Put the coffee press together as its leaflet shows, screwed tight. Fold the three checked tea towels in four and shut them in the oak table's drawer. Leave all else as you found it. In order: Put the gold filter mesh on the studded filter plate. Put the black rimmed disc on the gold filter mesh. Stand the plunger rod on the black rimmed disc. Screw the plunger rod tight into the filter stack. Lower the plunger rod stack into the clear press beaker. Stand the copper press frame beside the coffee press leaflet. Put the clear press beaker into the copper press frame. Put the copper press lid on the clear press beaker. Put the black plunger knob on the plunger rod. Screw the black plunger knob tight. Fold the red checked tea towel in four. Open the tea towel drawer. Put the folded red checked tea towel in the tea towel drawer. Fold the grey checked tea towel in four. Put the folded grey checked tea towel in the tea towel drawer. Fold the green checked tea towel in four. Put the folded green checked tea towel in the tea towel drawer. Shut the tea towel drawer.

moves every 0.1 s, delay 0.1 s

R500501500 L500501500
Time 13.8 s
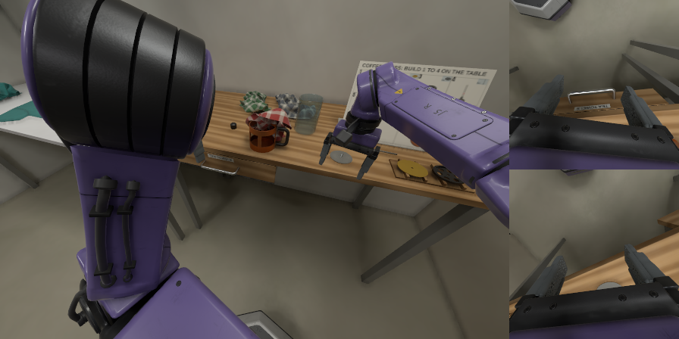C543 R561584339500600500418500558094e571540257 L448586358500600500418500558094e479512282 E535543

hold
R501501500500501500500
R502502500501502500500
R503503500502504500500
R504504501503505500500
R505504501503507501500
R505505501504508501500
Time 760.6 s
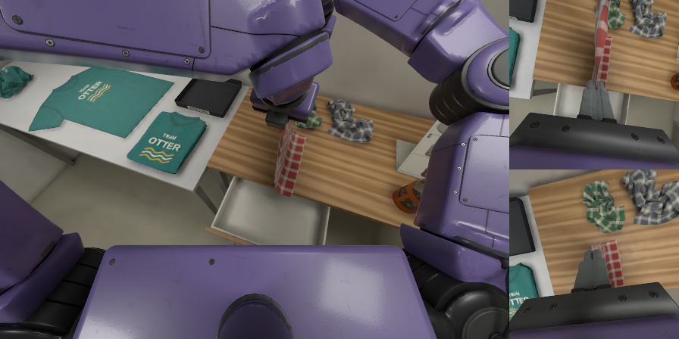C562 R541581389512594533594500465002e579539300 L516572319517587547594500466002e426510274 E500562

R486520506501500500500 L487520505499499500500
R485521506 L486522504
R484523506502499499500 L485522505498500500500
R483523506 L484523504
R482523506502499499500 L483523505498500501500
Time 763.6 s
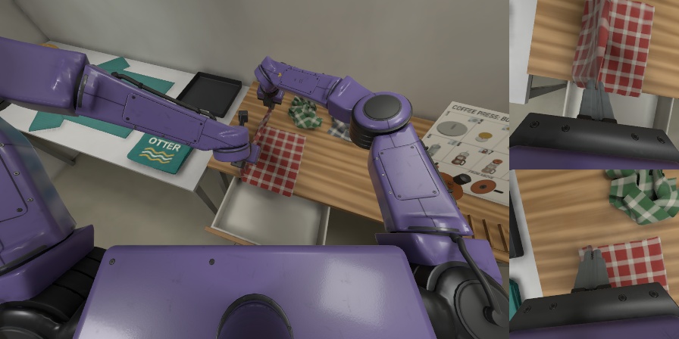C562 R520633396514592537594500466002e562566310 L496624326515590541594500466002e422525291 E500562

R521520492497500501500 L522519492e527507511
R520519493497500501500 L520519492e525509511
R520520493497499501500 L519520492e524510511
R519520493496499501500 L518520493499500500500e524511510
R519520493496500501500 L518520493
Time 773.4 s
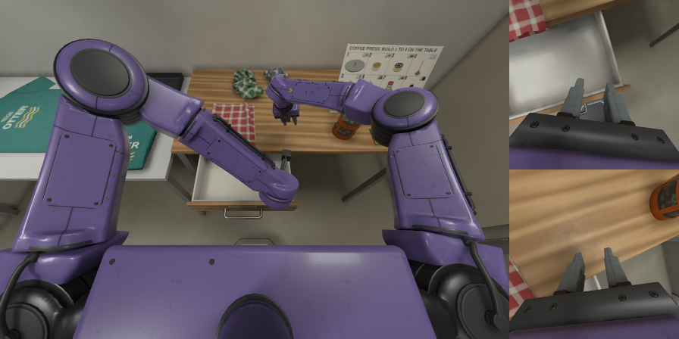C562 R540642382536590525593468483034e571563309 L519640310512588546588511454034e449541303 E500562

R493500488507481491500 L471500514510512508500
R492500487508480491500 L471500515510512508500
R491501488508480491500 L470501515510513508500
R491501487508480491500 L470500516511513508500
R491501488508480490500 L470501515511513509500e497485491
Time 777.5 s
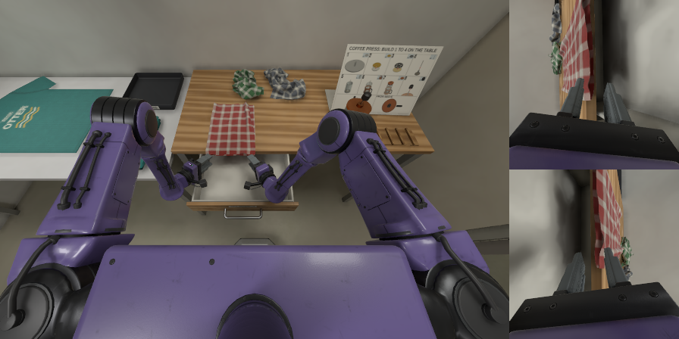C562 R495669352453531583485405527034e548573309 L448669352547537580481593468034e436566311 E500562

R501501507 L499501507
R502502512 L499501513
R502502516 L499502517
R502502518 L498502519
R501502519 L498502519
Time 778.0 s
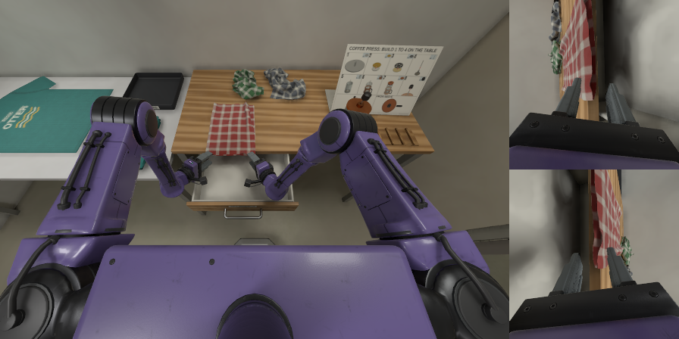C562 R496669355453531583485405527042e549573309 L448669356547538580481593468042e436566311 E500562

R501502516 L498501516
R501502512 L499501512
L499501506
R501500502500500499489 L499501501501499500489
R501500499 L498500498
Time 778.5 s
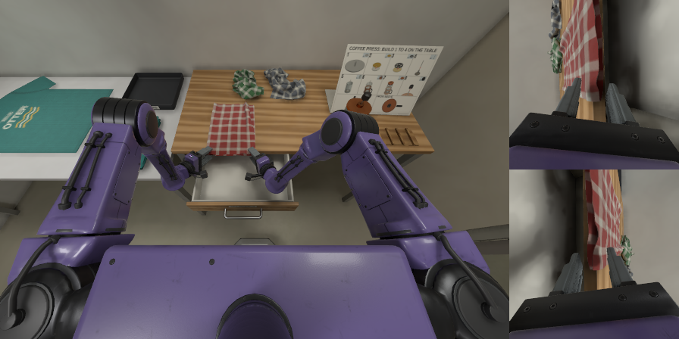C562 R496670361453531583485405527042e551574309 L448670362547538580481593468042e436567311 E500562

R501499498500500500486 L498500497500500500489
R501500497 L498499497
R502499498500500500490 L499499498500500500490
R501499498 L500498498
R501498499 L500498498500500500497
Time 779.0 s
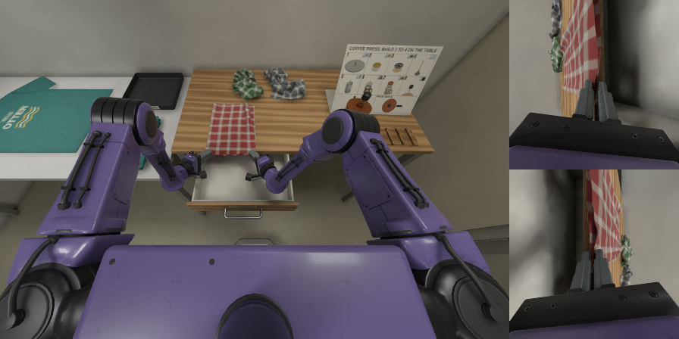C562 R497669361453531583485405527009e551574310 L447669361547538580481593468010e435566311 E500562

hold
L499500499500500500505
L500501500
R500501500500500500491 L500501500500500500491
hold
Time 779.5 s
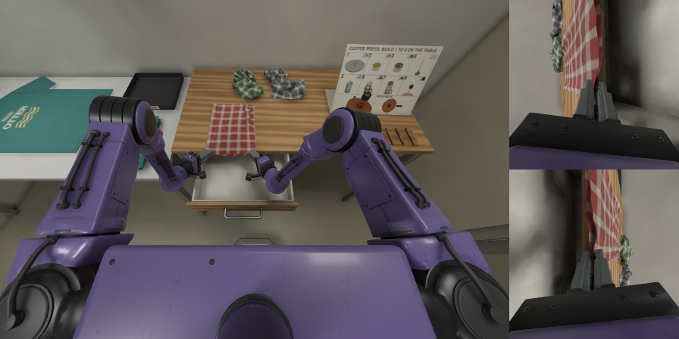C562 R497669360453531583484405527009e551573310 L446669361546537580481593468008e435566311 E500562

hold
R501502499500500500500
hold
hold
hold
hold
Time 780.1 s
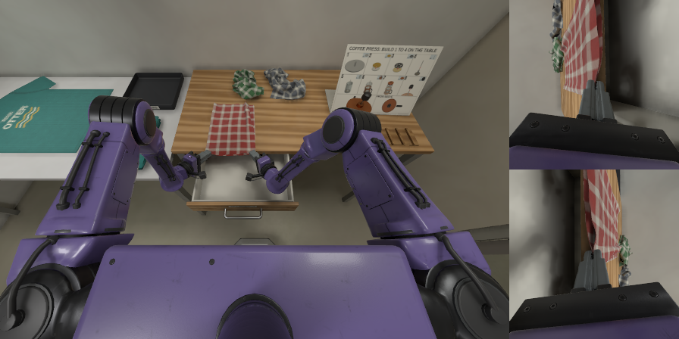C562 R497668361453530583485405526003e551573310 L447668361547537580481593468002e435566311 E500562

Le490498499
Le473496497
Le457495494
Le449499491
Le446501487
Le447506484
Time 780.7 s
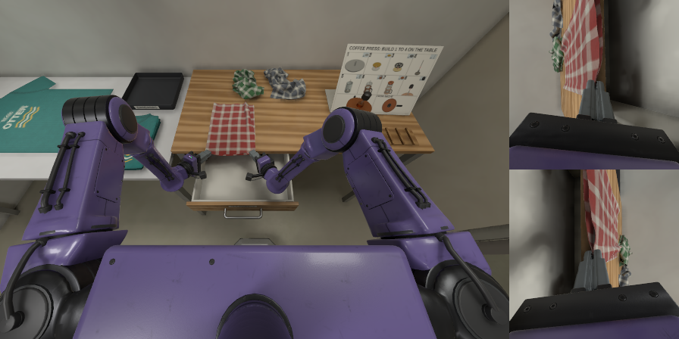C562 R497668361453530583485405526003e551573310 L447668361546537580481593468002e424564309 E500562

Le447507480
Le452511479
Le454513476
Le458517475
R500502500499500500500 Le468514479
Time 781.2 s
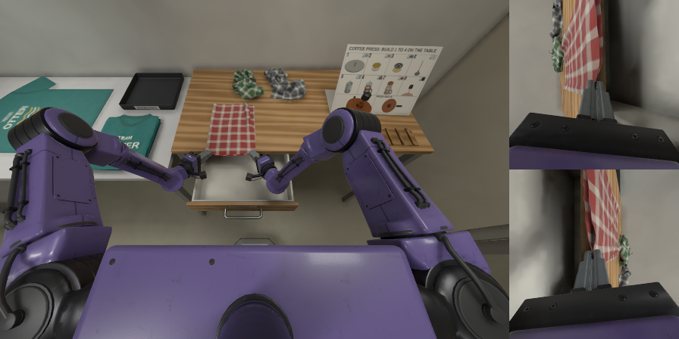C562 R497668361453530583485405526003e551573310 L447669361546537580481593468002e402568301 E500562

L500500500499500499500
R500500499497500501500 L500499500498500499500
R500498499495500502500 L501497500496499498500
R500495499493501503500 L500494499495499497500
R500493499492501504500 L500492499494498495500
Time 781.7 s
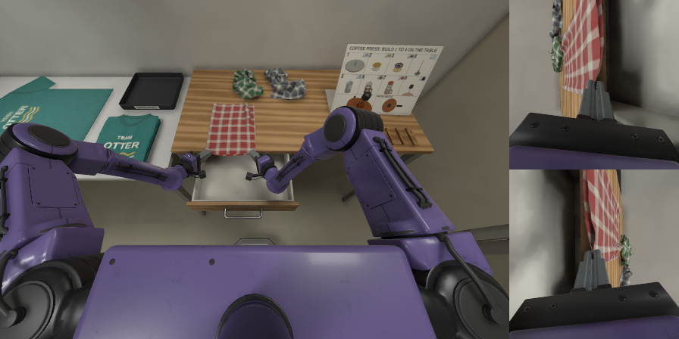C562 R497667360453532582485405529003e552571310 L447668360547539580482592466002e394570295 E500562

R499490498491501505500 L500490498493498494500
R500489498489501505500 L501488498491498493500
R500486498487502506500 L501486498490498493500
R500485498486502506500 L501484498489498492500
R500482498486502506500 L501482499488498493500
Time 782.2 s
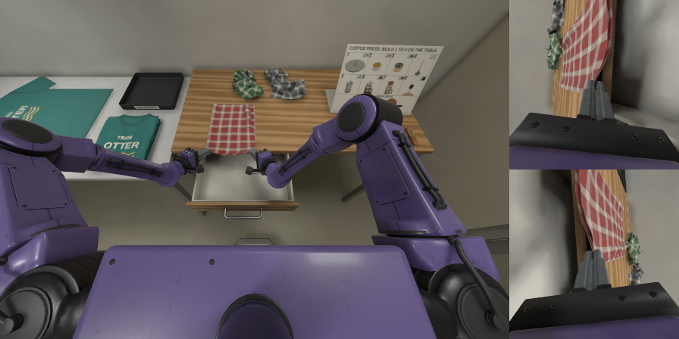C562 R497663360452541578492410542003e557565310 L447663360548543576491589455002e392564293 E500562

R500481498486502506500 L501480499488498493500
R499478498486501504500 L501478499488499495500
R500477499486501503500 L500477499488499497500
R499474499487500501500 L500475499488500499500
R500473500488500500500 L500474499488500500500
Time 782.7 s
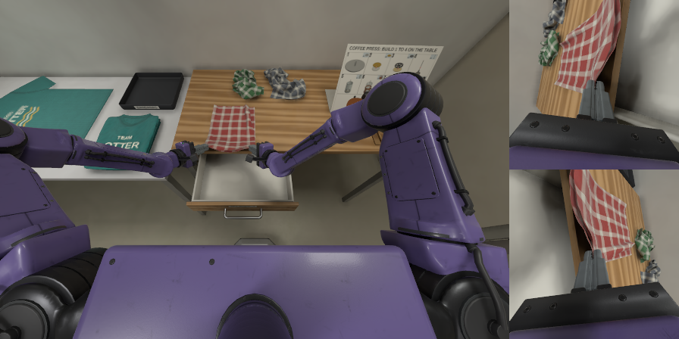C562 R496654359450552569500420560003e565553308 L447654359550552569500580440002e389555288 E500562

R499472499488499500500 L501472499488500500500
R500472500488500500500 L501471500488500500500
R500471499488500500500 L501471500488500500500
R500470500488500500500 L501470501488500500500
R499469500488500500500 L500470500488500500500
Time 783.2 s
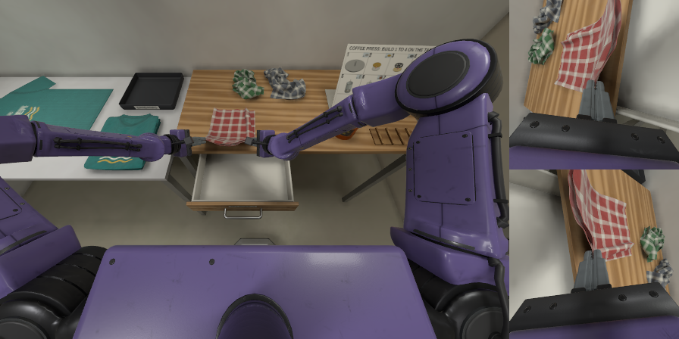C562 R496642359450564559501432574003e568540303 L447642359550563559500568427002e385545281 E500562

R499469500488500500500 L500469500488500500500
R499469499488500500500 L499470499488501501500
R500470499488500500500 L500470499488501500500
R500470499489500500500 L501470498489501500500
R501470499490500500500 L501470498490500500500
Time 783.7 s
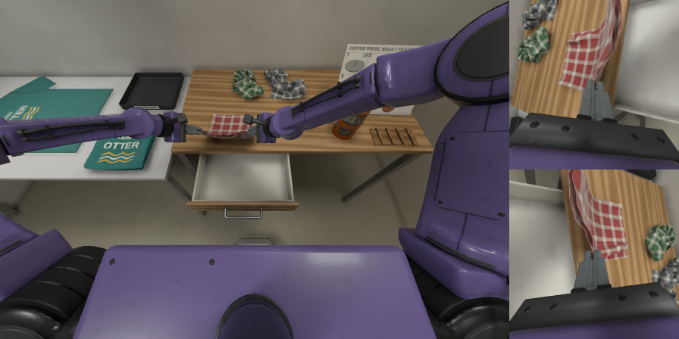C562 R496628358450573547501446584003e567527295 L447628359550573547500554416002e379547273 E500562

R500469499492500500500 L501468498492500500500e501491494
R500467499494500500500 L501467498493500500500e501491494
R500465498495499500500 L501464499495500500500e501490493
R501463498495499500500 L501463499496500500500e502489494
R501462499495500500500 L501463499496500500500e502490495
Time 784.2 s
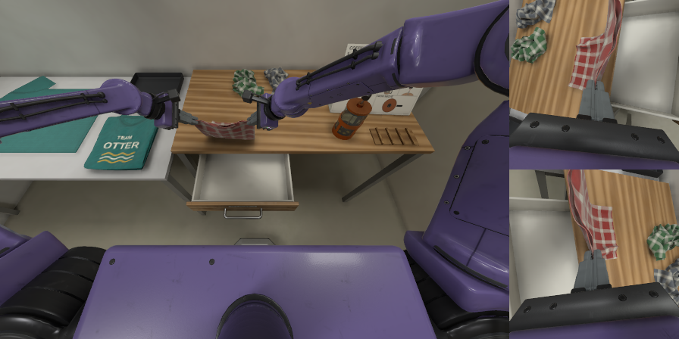C562 R496614358450578538501456590003e564518286 L447614358550578538500544410002e379543269 E500562

R501462499496500500500e499485482 L502463498495500500500e502493496
R501464499496500500500e500488483 L502463499495500500500e503492497
R501466498496500500500e501490485 L501466499495500500500e504491498
R501469499495500500500 L502469499496501500500e505490499
R501473498495500500500 L502473498496500500500e506490500
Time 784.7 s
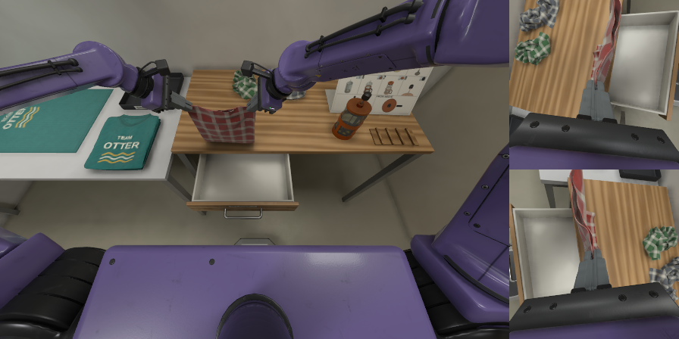C562 R497598357450580533501462593003e564511278 L448597358550580533500538408002e380539267 E500562

R501479499495500500500 L502479498496500500500
R502484498496500500500 L502484498495500500500
R503490498496500500500 L503490497
R503495496496500500500 L504495497496500500500
R505500493 L506500493497500500500
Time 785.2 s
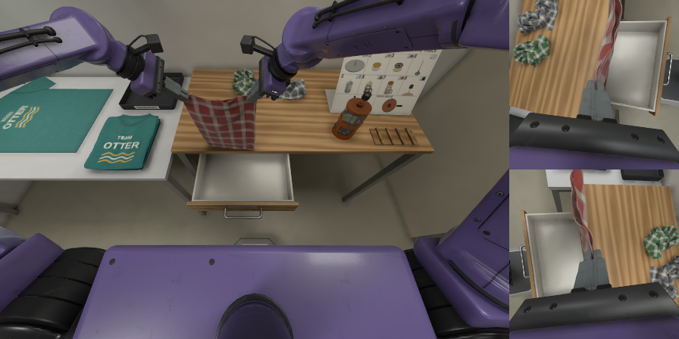C562 R497588356450582528501468595003e563509275 L448588357550582528500532405002e383535268 E500562

R507501489497500500500 L507502489496500500500
R510502484497499500500 L509502484
R512502480497499500500 L511501480497500500500
R513502478497500500500 L513502478497500500500
R513503477497500500500 L513502477e497499492
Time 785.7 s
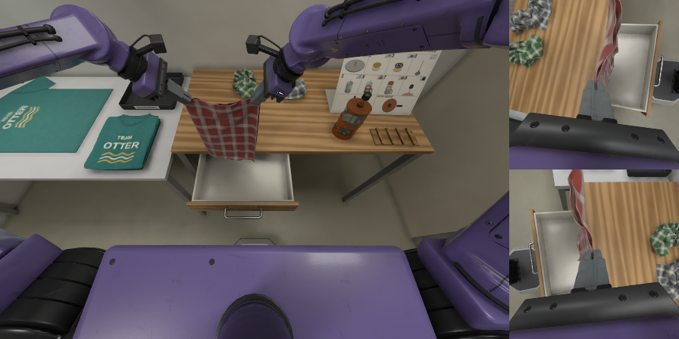C562 R501588351450583524500473596003e566508272 L452588352550583524500528404002e383534266 E500562

R512503478497500500500 L512503478497500500500e497500493
R511503479497500500500 L511503479497501500500
R509504481 L509504480
R509505482 L509505481
R508507482 L508507482499500500500
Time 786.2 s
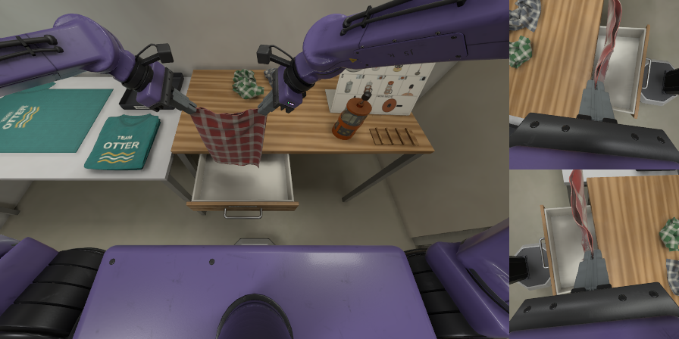C562 R506589342450584521501476597003e571505266 L457589343550584521499524403002e382533263 E500562

R508509482499500500500 L507508483
R507511482 L507511483498500500500
R506513483498500500500 L507513483
R506515483 L506516483e495504496
R506517483 L506517483499500500500e494506495
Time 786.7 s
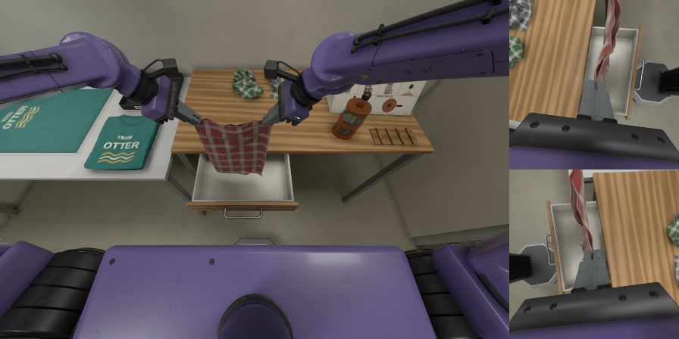C562 R509592335450584520501477597003e575504262 L460592335550584520499523403002e381533260 E500562

R506518483 L505518483
R505519483499499499500 L505519483
R505520483 L505520483499500500500
R504521484 L505520484
R504520485499500500500 L503520485
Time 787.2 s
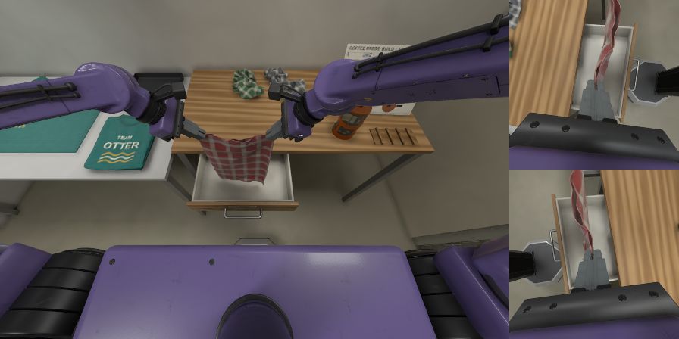C562 R511600327450585519500478598003e577504261 L462599328550584519499522403002e379535258 E500562

R503519487 L503519487499500500500
R503518488 L502518488e497504499
R502517489499500500500 L502516489e497504500
R502514491 L502514491e497504500
R501512492 L501512492
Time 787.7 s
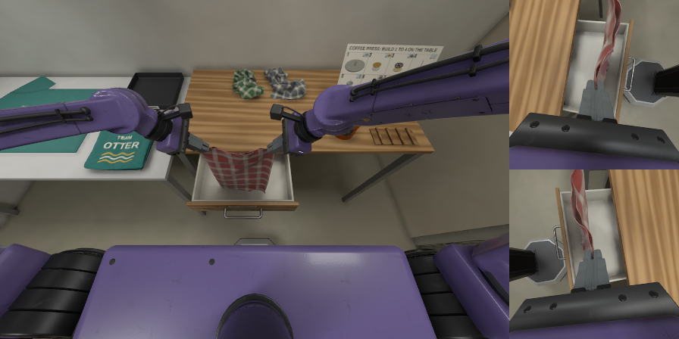C562 R512608322450585518500479598003e579506263 L463607322550585518499521402002e377537257 E500562

R501509495 L501509494
R501507496 L500506496
L500504498
hold
hold
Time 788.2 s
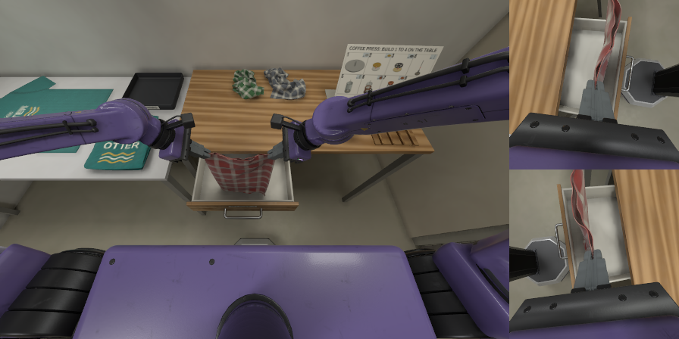C562 R513611319450585518500480598003e580506264 L464611320550585518499521402002e377537257 E500562

hold
hold
hold
hold
hold
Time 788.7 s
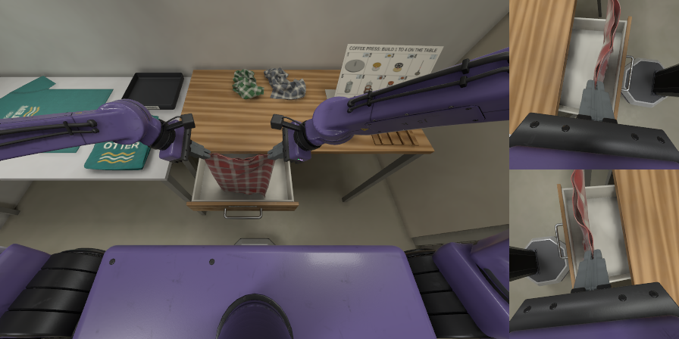C562 R513611319450585518500480598003e580506264 L464611320550585518499521402002e377537257 E500562

hold
hold
hold
hold
hold
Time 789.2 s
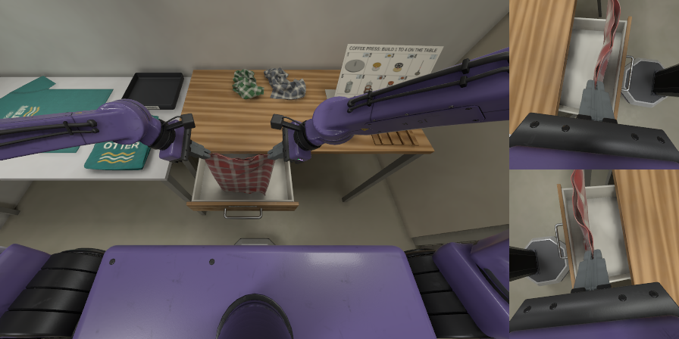C562 R513611319450585518500479598003e580506264 L464611320550585518499521402002e377537257 E500562

hold
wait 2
R500502500 L500502500
R500503500 L500503500
R500506501 L500506501
R500508503 L500508502499500500500
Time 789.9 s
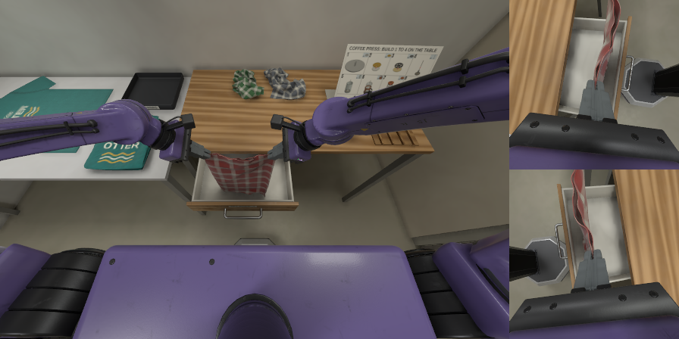C562 R513612319450585518500480598003e580507265 L464611320550585518499521402002e377537257 E500562

R501511505500501500500 L500511504
R501513507 L500513506
R501514510 L500514510
R500514512 L500514512
R500513515 L500513515
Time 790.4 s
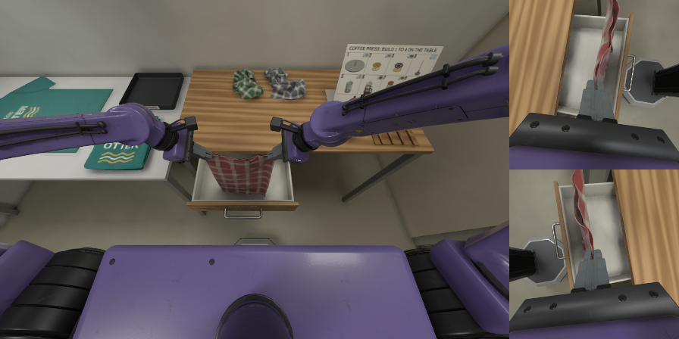C562 R513616322450585518501479598003e580509269 L464616322550585517499520402002e378537261 E500562

R500512517 L500512517e506504517
R501510520 L500510520499500500500e505505517
R501509520499500500500 L500509521e506505518
R500508521498500500500 L500508521499500500500e507504517
R500509520 L500509520499500500500e507504517
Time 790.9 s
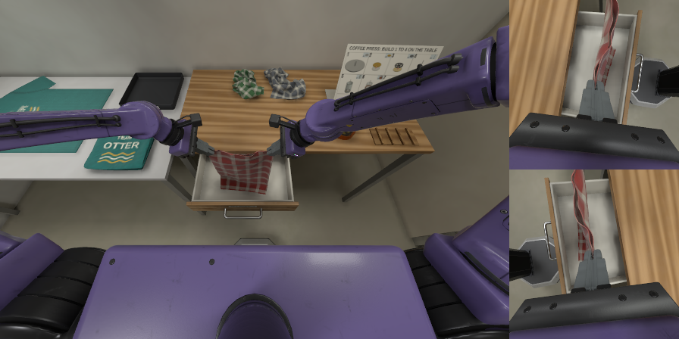C562 R513620329450585518501480598003e579513277 L464620330550585516499519402002e381538268 E500562

R500512520498500500500 L500512519498500500500e506506517
R500514518 L500514518
R500518518498500500500 L500518518498500500500
R500520517 L500520518
R500521518 L500521518499500500500
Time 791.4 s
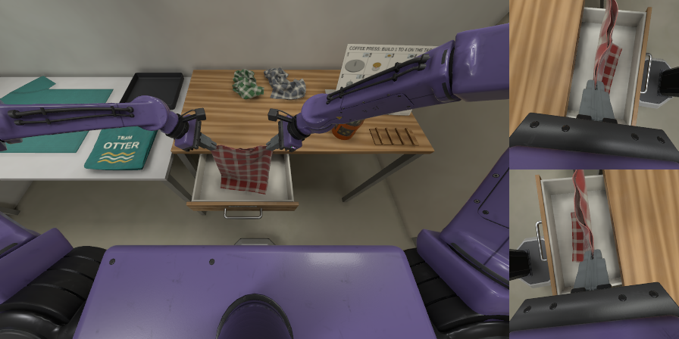C562 R513625338450585515500483598003e577518284 L464625338550585514499517401002e384541276 E500562

R500521518499501500500 L500522517499499500500
R500521517498501500500 L500521517498499500500
R500521516 L500521516
R501520516498500500500 L499520516498500500500
R501520517 L500520516
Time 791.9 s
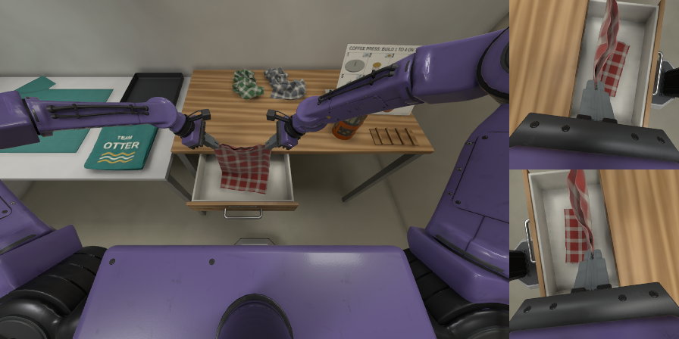C562 R513634345450586513501485599003e575526293 L464634345550586512499514401002e388545284 E500562

R501520517498500500500 L500520516498500500500
R500520516 L500520516
R500519515498500500500 L500519515498500500500e506519513
R500518513 L500518514e505518511
R500516511499500500500 L500516512499500500500e506515510
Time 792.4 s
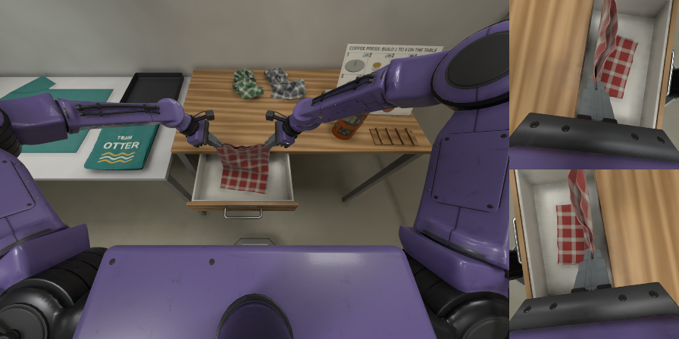C562 R513643352450586511501488599003e573534299 L464643352550586510499512401002e392552291 E500562

R500514509499500500500 L500513510499500500500
R500510507 L500510507
R500506505 L500507504
R500504502
R500502501
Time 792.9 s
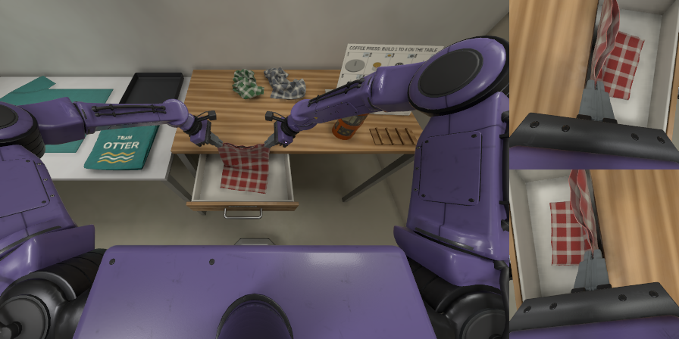C562 R513648356450586509501490599003e572540302 L464648357550586508499510401002e394556294 E500562

hold
hold
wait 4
R500502499 L500502500
R500503500 L500503500
R500506500499500500500 L500506500
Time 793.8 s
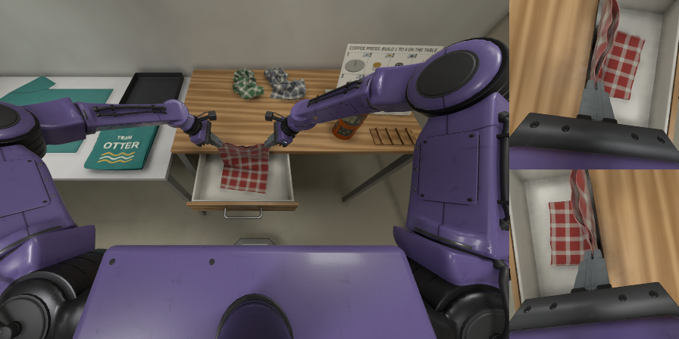C562 R513648357450586510501489599003e572540303 L464648357550586509499510401002e395557294 E500562

R500509500 L499509500499500500500
R500512499 L499513500
R500515499 L499515500
R499516499499500500500 L499517500
R499518498 L499518500499499500500
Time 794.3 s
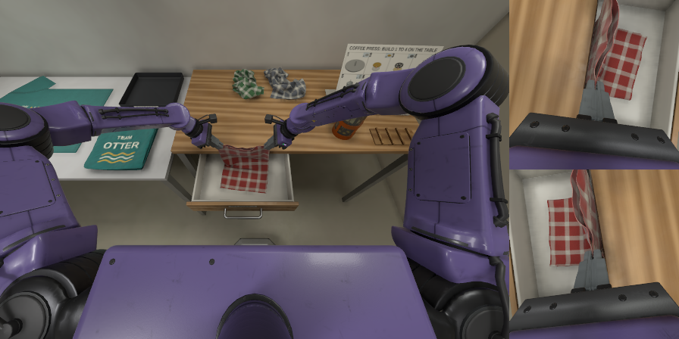C562 R513652356450586509501490600003e571543304 L464652357550586508499509400002e395559295 E500562

R499519497 L500519500
R499520496499500500500 L500520499
R499520494 L500520497499500500500
R500520491499501499500 L499520494499500501500
R500519486 L499519489
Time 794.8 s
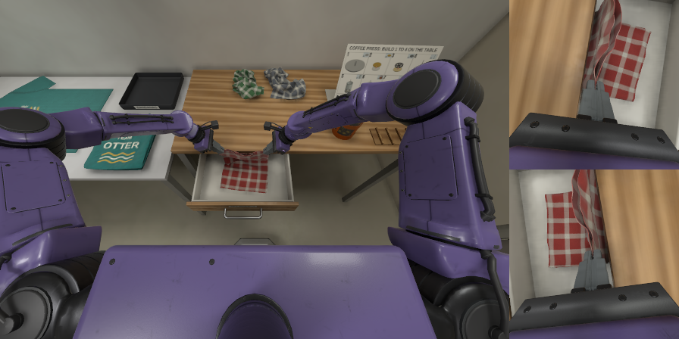C562 R512660355450586508501492600003e571549306 L463661356550586507500508400002e397563297 E500562

R500519481499500499500 L499519484499500502500e499505500
R499518478499500499500 L499518481
R499519476499500498500 L499518480499500502500
R499519477 L499519480
R499519478499500498500 L499519480499500502500
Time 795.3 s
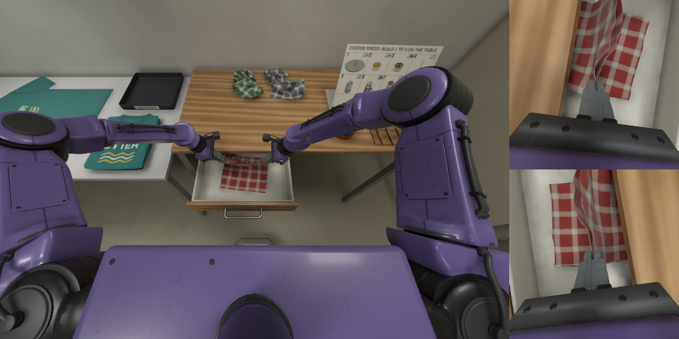C562 R512668347452587507501493600003e571552307 L463668350548588506500507400002e396565297 E500562

R500519479499500498500 L499519481499500502500
R500519480499500498500 L499519481499500503500
R500520480499500497500 L499520482
R499520481499500497500 L499520481499500503500
R499520481499500497500 L499520482
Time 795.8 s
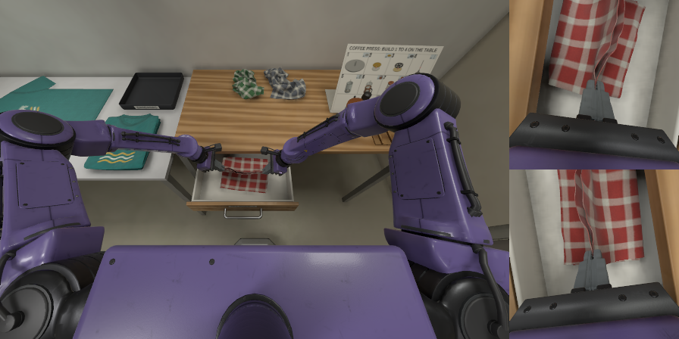C562 R512676338455589506501494600003e570555308 L463677341545589505500506400002e398565298 E500562

R499520481498500497500 L499519482498500503500
R499519483498500497500 L499518484498500503500
R499518484499500497500 L499518484498500504500
R499517485499501496500 L499517487499499504500e510502506
R500516487499501496500 L499516487499499504500e512502507
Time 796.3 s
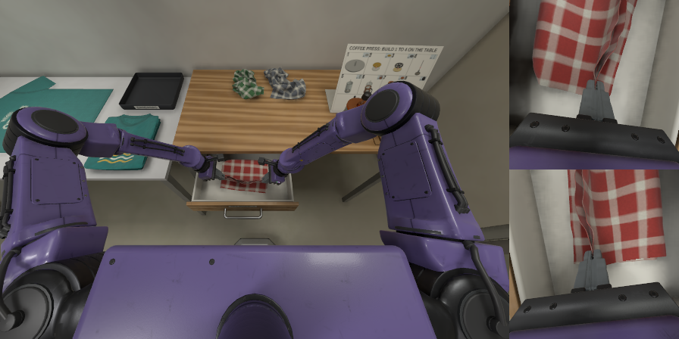C562 R511685330459591504501496600003e566559309 L462684334541591503499504400002e402566301 E500562

R500514489 L500514490499500503500e511501506
R500512491499500498500 L500512491e511502506
R500510494 L500510494e505504503
R500507496 L500508495e504502502
R500505497 L499506497e502502501
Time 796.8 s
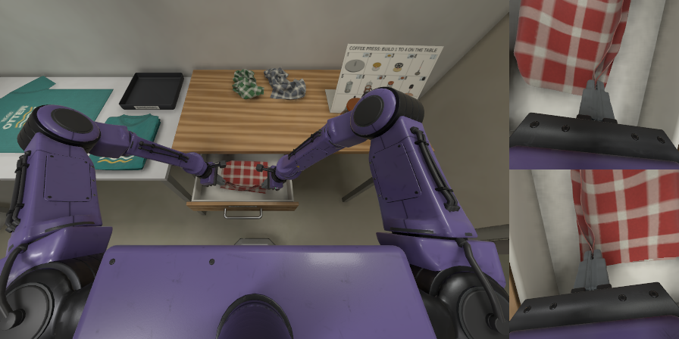C562 R511690326462593503501497600003e562562310 L462690330538593503499503400002e406567303 E500562

R500504497 Le502501501
L500502499e500500500
Le500500500
hold
hold
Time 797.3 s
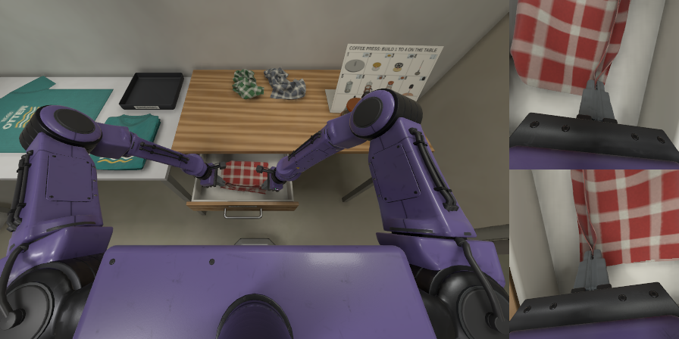C562 R511690325462593503501497600003e563563310 L462690330538592503499503400002e406567303 E500562

hold
R500502500500500500516 L500502499500500501516
hold
hold
hold
R500500500500500500512 L500500500500499500512
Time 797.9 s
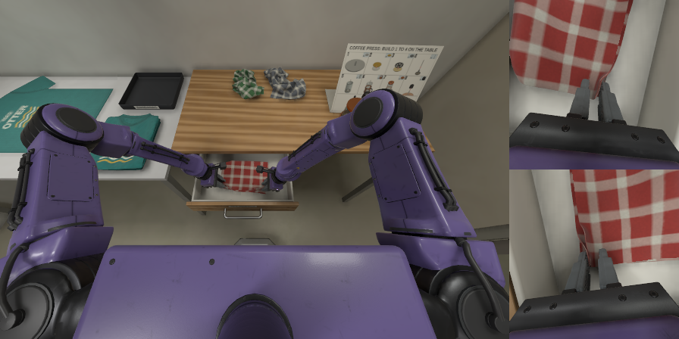C562 R511691325462592503501497600019e563563310 L462691329537593503499503400018e407567304 E500562

R501499499 L499500499
R502498497 L498499498
R504496496 L496496496
R506492494 L494491495
R508485494 L492485494e487487492
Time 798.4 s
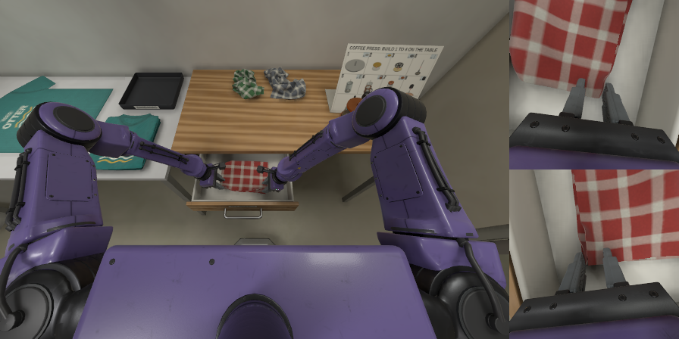C562 R512689324462592503501497600031e564562310 L461689328537593503500504400030e407566303 E500562

R510478494 L490478494e484481489
R512468495 L488468495e481475485
R513460496 L486459496e479468480
R515450498 L485450497e478463475
R516445498 L484445498
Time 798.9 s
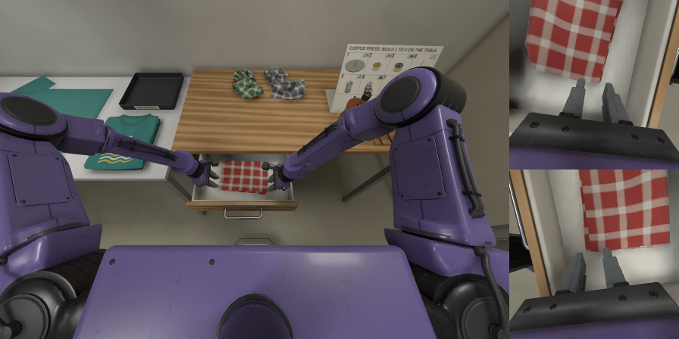C562 R517677322462592504501496600031e568552307 L456677326537593504500504400030e400557298 E500562

R516443499 L485443500
R515445499 L485445500499501500500
R512452500 L488452500e479477467
R510460500e506466474 L490460500
R507471500e505477480 L493471500
